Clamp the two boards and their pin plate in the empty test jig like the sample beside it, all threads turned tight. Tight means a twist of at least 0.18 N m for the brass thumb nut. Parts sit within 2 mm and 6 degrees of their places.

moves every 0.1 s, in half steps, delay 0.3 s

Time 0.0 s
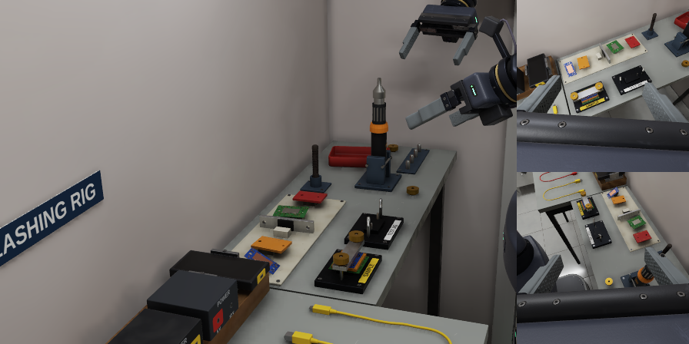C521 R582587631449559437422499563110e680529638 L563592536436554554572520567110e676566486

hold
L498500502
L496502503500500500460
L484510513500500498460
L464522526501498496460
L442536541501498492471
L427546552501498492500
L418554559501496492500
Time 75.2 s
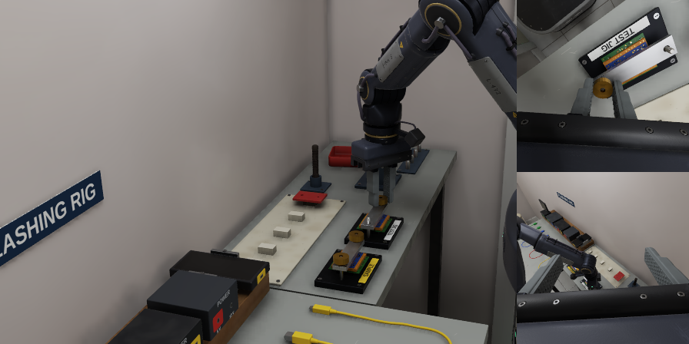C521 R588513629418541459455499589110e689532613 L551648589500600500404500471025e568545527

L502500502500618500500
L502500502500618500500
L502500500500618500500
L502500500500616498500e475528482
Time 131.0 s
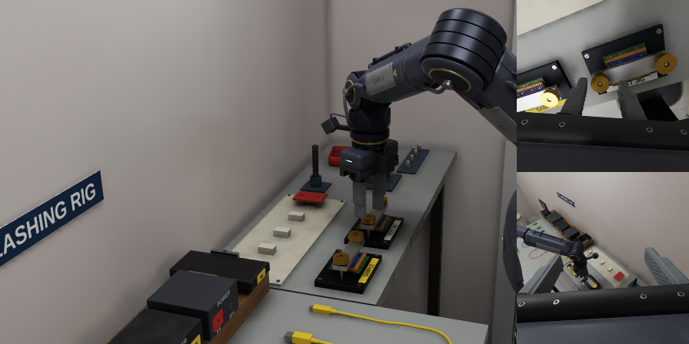C521 R588513629418541459455499589110e689532613 L544644570500600500562500578041e565554502

L515498530500394500500e499486535
L515500528500394500500e503484534
L515500528500392500500e506484536
L513498528500396500500e506486536
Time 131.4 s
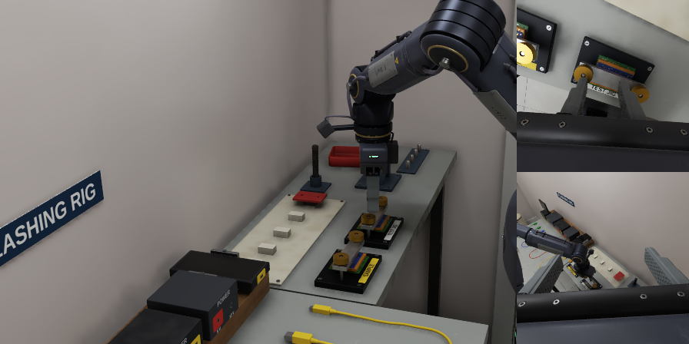C521 R588513629418541459455499589110e689532613 L546643576500600500492500600041e566550510

L513498530500392500500e508486535
L513498528500394500500e508486535
L512500526500400500500e507488533
L512504522500418500500e505492530
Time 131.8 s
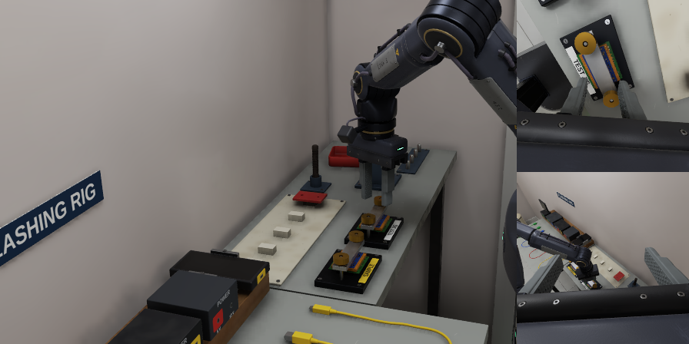C521 R588513629418541459455499589110e689532613 L549644583500600500422500563041e567547518

L508512515500438500500e500498524
L505518509500462500500
L505520503
L504516499500498500500
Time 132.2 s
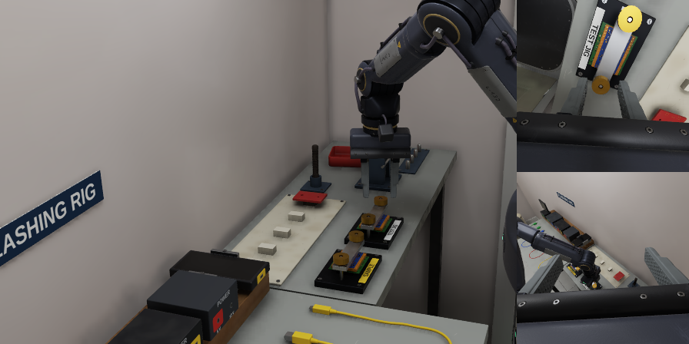C521 R588513629418541459455499589110e689532613 L551644588500600500400500500041e568545524

L502508498
hold
hold
L502500500
